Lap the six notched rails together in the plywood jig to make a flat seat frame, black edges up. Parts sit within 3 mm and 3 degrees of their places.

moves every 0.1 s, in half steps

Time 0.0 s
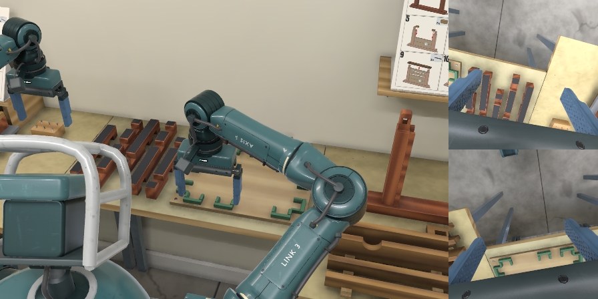C536 R489682452500600500404500527110e545640403 L393661500499600500403499525110e351631441

hold
B503501498
B510502494
B521504488
B531506482
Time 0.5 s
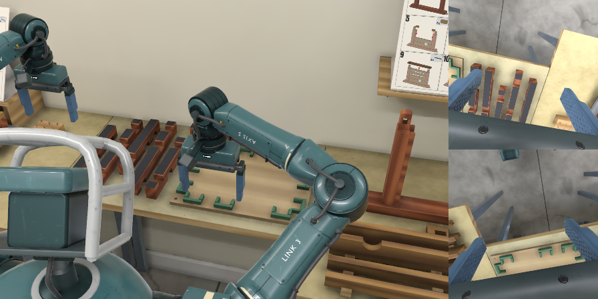C536 R492682456500600500404500529110e546640405 L396661507499600500404499528110e353631447

B540508477
B548510472
B555511468
B561512465
B564512463
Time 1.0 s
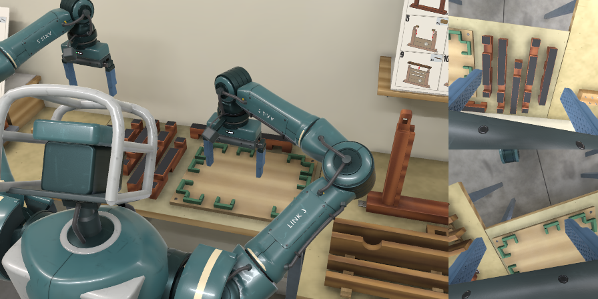C536 R505682479500600500408500540110e552640420 L416661540499600500408499539110e365631483

B566512462
B566512461
B565512462
B562511464
B557511467
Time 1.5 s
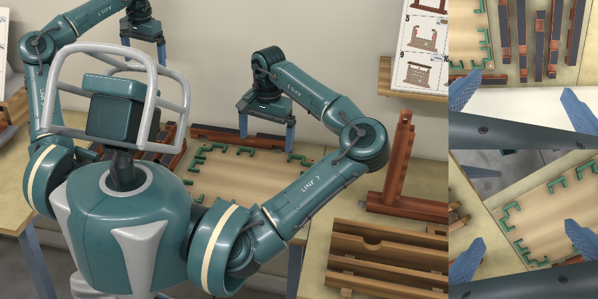C536 R525682503500600500415500552110e564640439 L446661576499600500414499551110e387631527

B551510470
B544509474
B536507479
B526505485
B515503491
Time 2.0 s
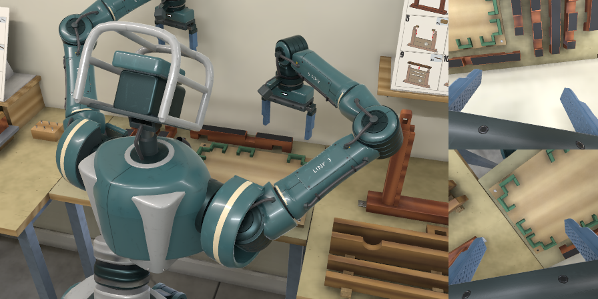C536 R538682516500600500419500559110e572640450 L465661595499600500419499558110e404631554

hold
hold
hold
hold
hold
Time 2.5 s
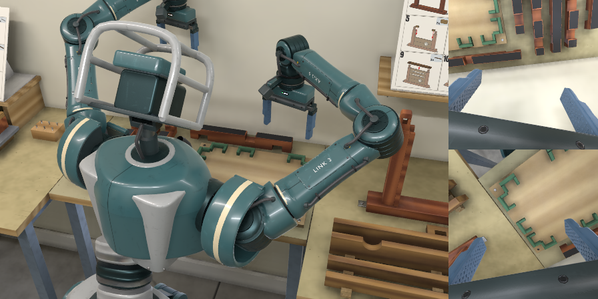C536 R538682515500600500420500559110e572640450 L465661595499600500419499558110e405631555

hold
hold
E510502
E532508
E555513
E565516
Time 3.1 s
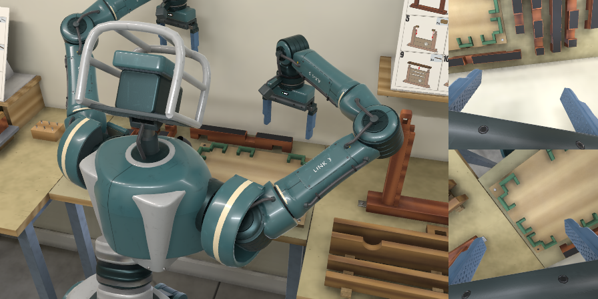C536 R538682516500600500420500559110e572640450 L465661595499600500419499558110e405631555

E552512
hold
hold
hold
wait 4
L500502500
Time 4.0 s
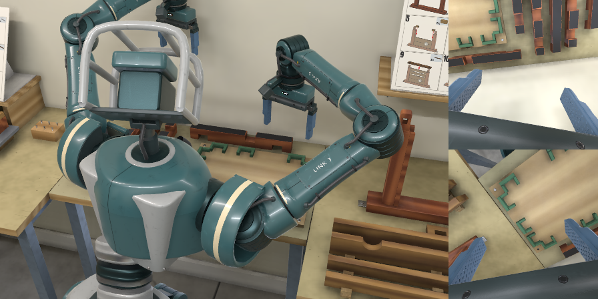C536 R538682516500600500420500559110e572640450 L465661595499600500419499558110e405631555

L498510498498500500500
L493524497494502499500
L487538494490502500500e476530518
L482552489488504498500e467544525
L476562486488504498500e459552524
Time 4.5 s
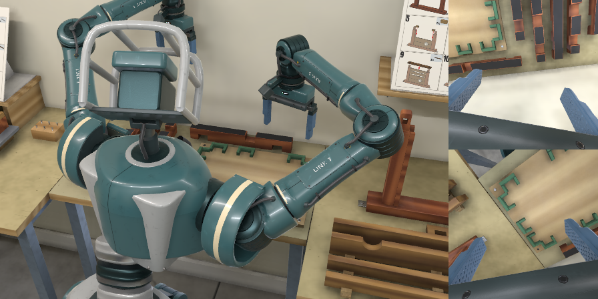C536 R538682516500600500420500559110e572640450 L462669594500600494420504560110e401636558

L469566482485502496500e451560522
L462570477485502496500e444568519
L455572472487500496500e437574514
L449570467489498494500e430578505
L440566465491496493500e424576491
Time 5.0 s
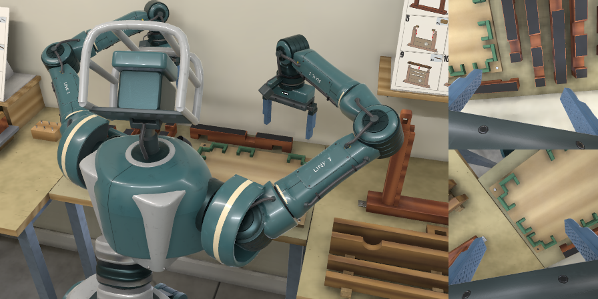C536 R538682516500600500420500559110e572640450 L452688587505598482421514559110e385655562

L433562462493494495500e422574479
L431556458497492496500e418576468
L427550457502488498500e421566457
L425544457506486499500e421554445
L427538457509484503500e428542438
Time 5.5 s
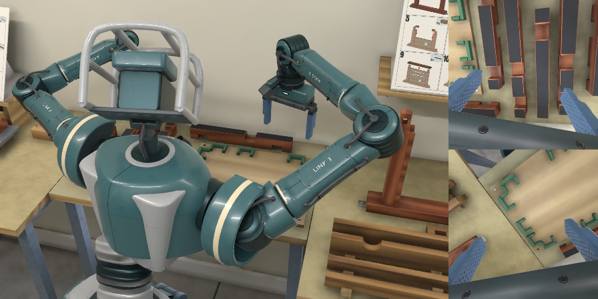C536 R538682516500600500420500559110e572640450 L432703576510598483416517552110e363673552

L429530456509484505500e436534435
Re500498498 L433524458509484507500e443524434
L437520459511484508500e452514436
L446516464512486510500e461506441
L455510468509488509500e468500448
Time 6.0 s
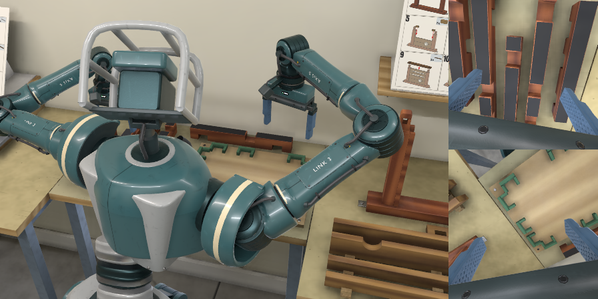C536 R538682516500600500419500559110e572639450 L415709564505600495408507540110e349679534

Re498498500 L464508475507490509500e477496457
L473506482505492507500e485498470
L484502488503496506500e491500483
L493500493e495496493
hold
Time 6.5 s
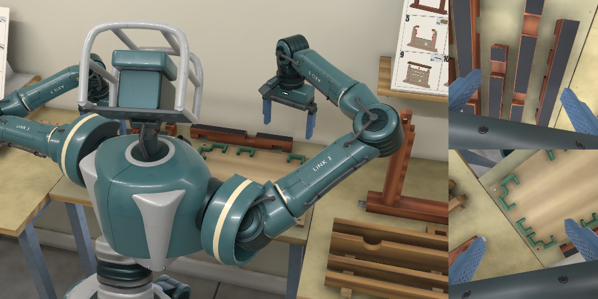C536 R538682516500600500420500559110e572639450 L409711560500600500406500534110e345679526

L500500500500500500500
hold
L500500500500500500460
R503500495 L501506504500500500460
R508500487 L503512508500498500460
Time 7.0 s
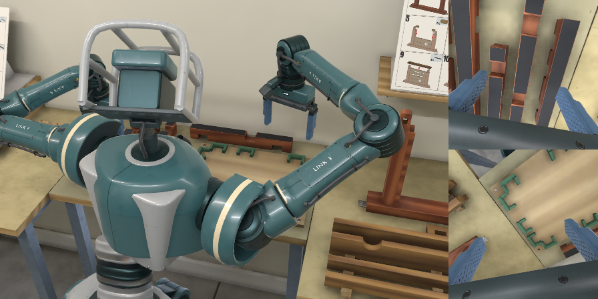C536 R539682515500600500420500559110e573639449 L409712560500600500406500534092e345678526

R518500469 L507526517500496498460
R527500451 L511544531502494498460
R540500431 L512554539500494500465
R552500415 L512554541500494500500
R558500404 L511544533502494500500
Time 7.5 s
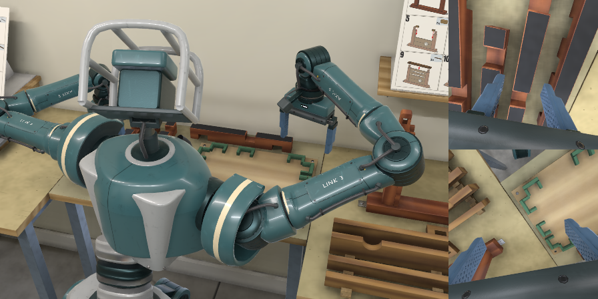C536 R549682498500600500419499559110e579644434 L411724569500600500404500529047e347677530

R561498398 L508528523502496500500
R561500396 L504514512
R558504400 L501506504
R551508411
R543510427
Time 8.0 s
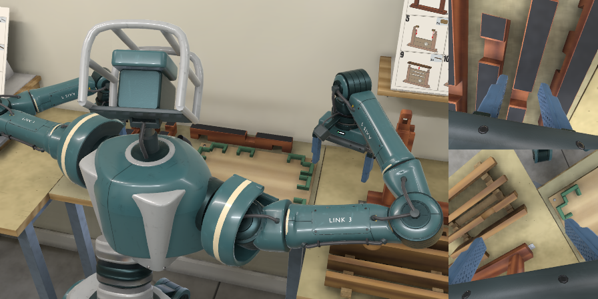C536 R565683472499600501420499559110e581658408 L412727571500600500404500528044e347677531

R532510447
R521508464
R509504482
R503502493
hold
hold
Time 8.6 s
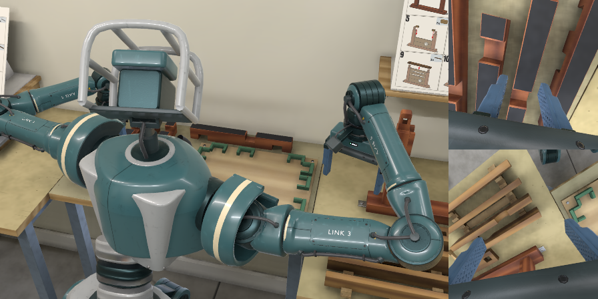C536 R568685466500600500419500559110e580664400 L412727571500600500404500528044e347677531

L498508502500498500500
L497518505
L497528505500498502500
L498534502
L500534500
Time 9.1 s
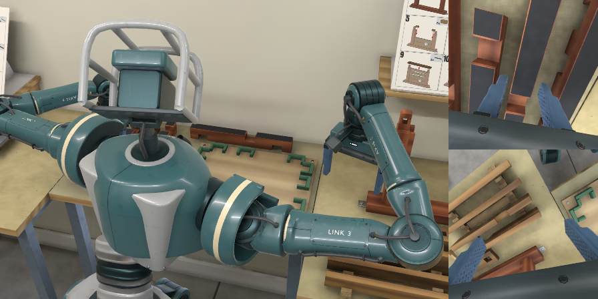C536 R568685466500600500420500559110e580664400 L412732572500600500404500527044e348677532

L500528500
L500518500
L500510500
hold
hold
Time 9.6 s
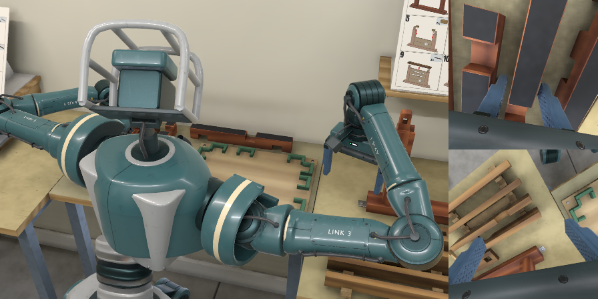C536 R568685466500600500420500559110e580664400 L412737572499600500404499526044e348677532

L500500500500500500472
hold
hold
hold
hold
hold
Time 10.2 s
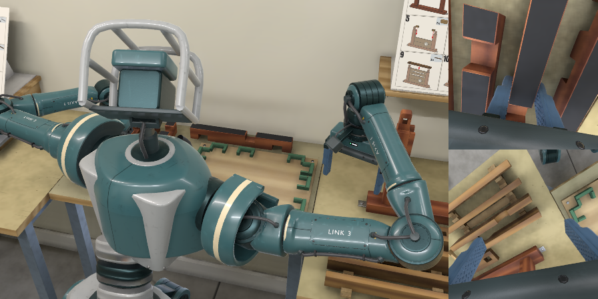C536 R568685466500600500420500559110e580664400 L412737572499600500404499526031e348677532

L500492500
L500480500
L500460500
L502444500
L506434499500498500500e505508509
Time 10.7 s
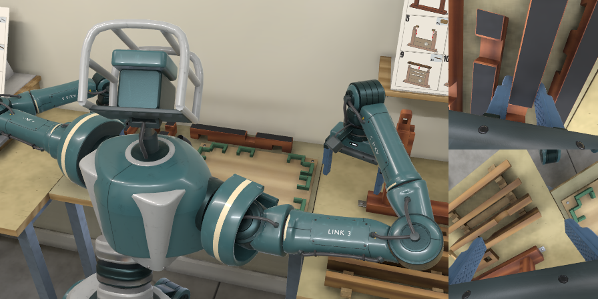C536 R568685466500600500420500559110e580664400 L412728572500600500404500526031e348677532

Re495494497 L514434496500494500500
L533448491500486500500
R500498500 L552466484500476500500
L576484478498468500500
L593494472498460500500
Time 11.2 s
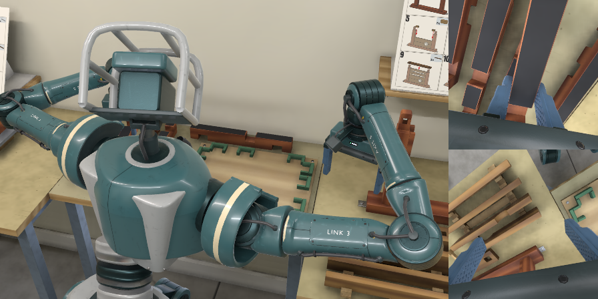C536 R568684466500600500420500559110e579663400 L426718568499600500400499505031e354678542

L606498466500454500500
L612498465500452500500
L614498464500450500500e601492576
L614498464500450498500e611492568
L614498464500450498500e614494558
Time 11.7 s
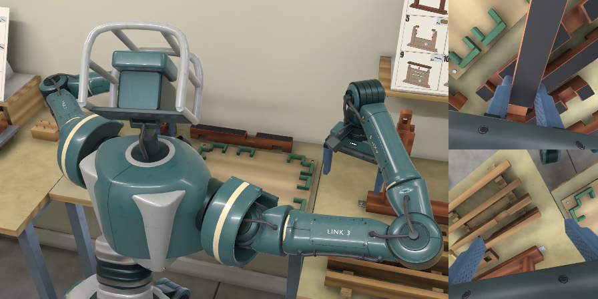C536 R568684466500600500420500559110e579663399 L456718559499600500408499460031e379677564

L614500464500450498500e620494546
L614498466500450500500
L616496466500448500500
L616498466500448498500
L616500466500450498500
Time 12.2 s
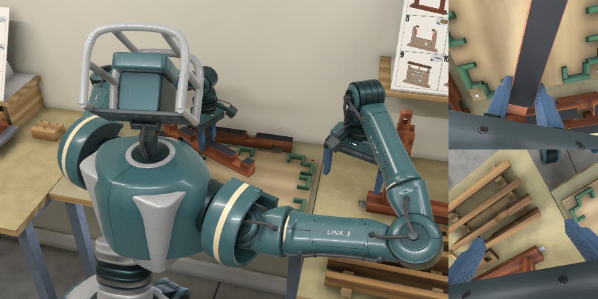C536 R568684466500600500420500559110e579663400 L488718550499600499438499422031e413676573

L613508469500452498500
L605516470502454500500
L589530474502460500500
L574540481500468498500
L549534489500478498500
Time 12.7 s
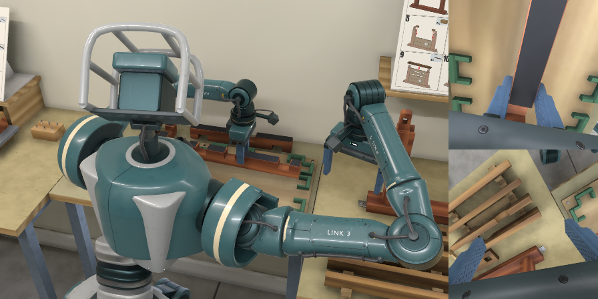C536 R568684466500600500420500559110e579663400 L512726542499600499470499405031e440677569

L529522494500488498500
L514510500500494498500
hold
hold
hold
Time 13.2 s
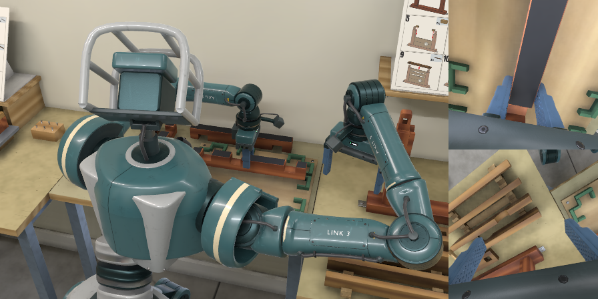C536 R568684466500600500420500559110e579663400 L514728542500600499474499404031e443679568

L500500500502500500500
L502502498
L502506498
L502510500500500502500
L500514500
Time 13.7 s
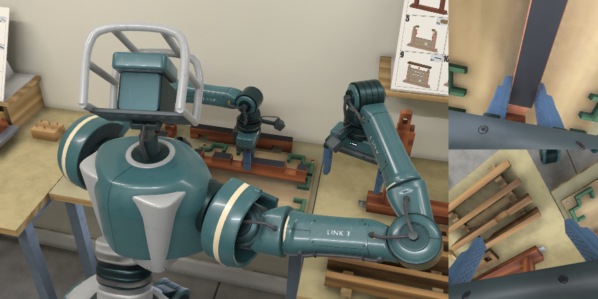C536 R568684466500600500420500559110e579663400 L515730542499600500474500404031e444679568

L500516500
L500516500
L500514500
L500510500
L500506500
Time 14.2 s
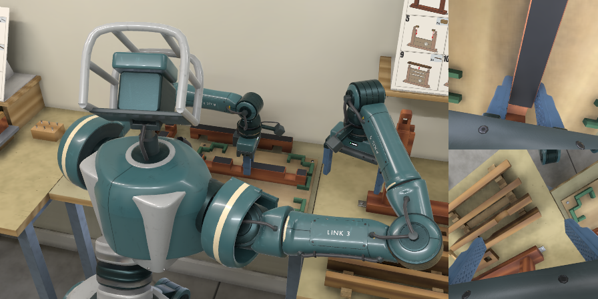C536 R568684466500600500420500559110e579663400 L515734542499600500474500404031e444682568

L500502500
hold
hold
L500498500
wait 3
L500500500500500500514
hold
hold
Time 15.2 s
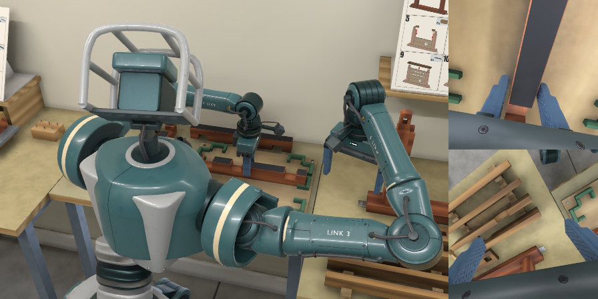C536 R568684466500600500420500559110e579663400 L515734542499600500474500404044e444682568

hold
L500498500
L500492498
L500480498
L498464500
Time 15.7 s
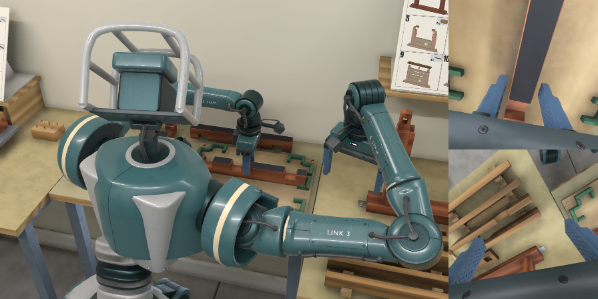C536 R568684466500600500420500559110e579663400 L515731542499600500474500404045e444681568

L494456501500498500500
L484462504500488500500
L469476509500476500500
L446488514500460500500
L422496518500442500500
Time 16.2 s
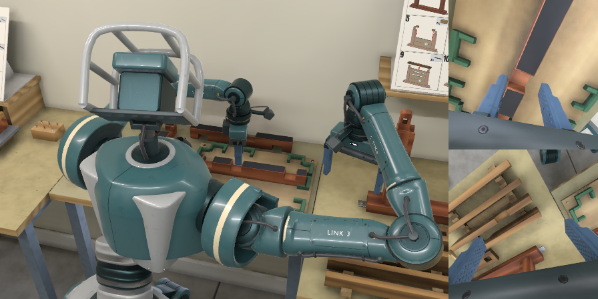C536 R568684466500600500420500559110e579663400 L506724544500600500497500400045e437677570

L400500523500426500500
L389500527500416500500
L381500528498412500500
L379502528498412500500
L383504528498412502500
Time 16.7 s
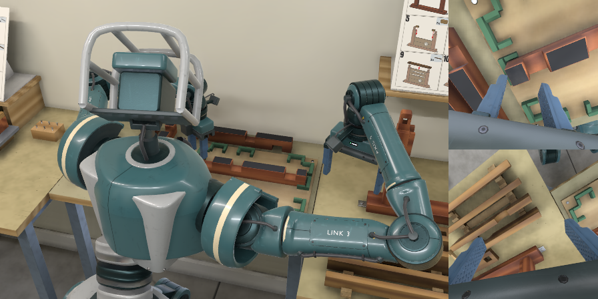C536 R568684466500600500420500559110e579663400 L475724551501600500569500427045e405678572

L393506526498418502500
L408512522500430502500
L430514517500448502500
L453510513500466502500
L475506508500480500500
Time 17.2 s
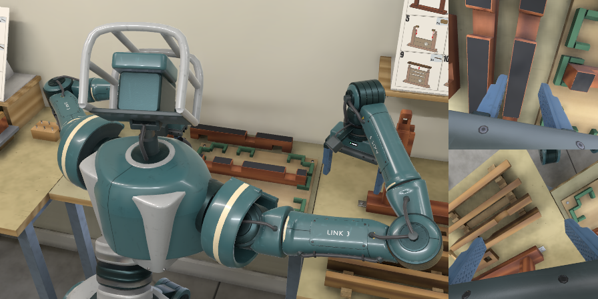C536 R568684466500600500420500559110e579663400 L455726556500600500595500470045e381679565

L488502504
hold
L500500500
hold
L500504500
L500512500500500502500
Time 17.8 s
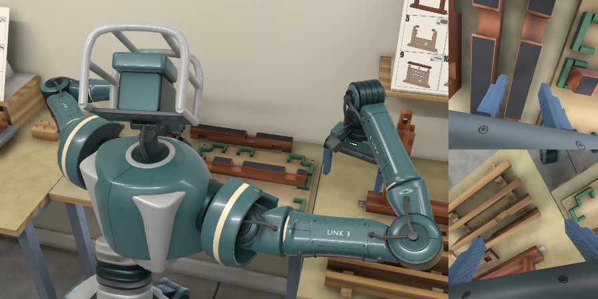C536 R568684466500600500420500559110e579663400 L455727556500600500596500472045e379679564

L500522502
L500532502498500502500
L498536500e500502500
L498534500e498502498
L500526500
